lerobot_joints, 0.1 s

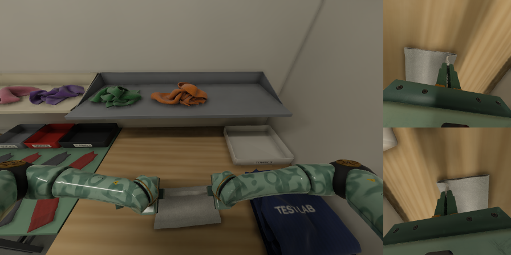R joints 66 33 -100 122 66 -100 34, 369 -99 88, 36 2 -93, -93 -6 -36, 3. L joints 69 39 -104 128 65 -100 42, 354 142 90, 35 2 -94, 93 6 35, 4. Torso joints 393. Base. Head 0 40. Camera 133 0 639, 77 0 -64, 0 -100 0
{"right_j1.pos": 66.4, "right_j2.pos": 33.0, "right_j3.pos": -100.3, "right_j4.pos": 122.4, "right_j5.pos": 65.5, "right_j6.pos": -99.8, "right_j7.pos": 33.6, "right_grip.pos": 3, "left_j1.pos": 68.5, "left_j2.pos": 39.5, "left_j3.pos": -104.3, "left_j4.pos": 128.1, "left_j5.pos": 64.8, "left_j6.pos": -100.3, "left_j7.pos": 42.4, "left_grip.pos": 4, "t1.pos": 392.9, "forward.pos": 0.0, "left.pos": 0.0, "turn_left.pos": 0.0, "pan.pos": 0.0, "tilt.pos": 40.1}

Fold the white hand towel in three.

{"right_j1.pos": 62.2, "right_j2.pos": 33.1, "right_j3.pos": -103.5, "right_j4.pos": 125.7, "right_j5.pos": 57.3, "right_j6.pos": -103.3, "right_j7.pos": 39.6, "right_grip.pos": 1, "left_j1.pos": 63.9, "left_j2.pos": 38.7, "left_j3.pos": -107.5, "left_j4.pos": 130.7, "left_j5.pos": 56.1, "left_j6.pos": -104.7, "left_j7.pos": 49.2, "left_grip.pos": 2, "t1.pos": 392.8, "forward.pos": -0.1, "left.pos": -0.1, "turn_left.pos": 0.0, "pan.pos": -0.1, "tilt.pos": 40.1}
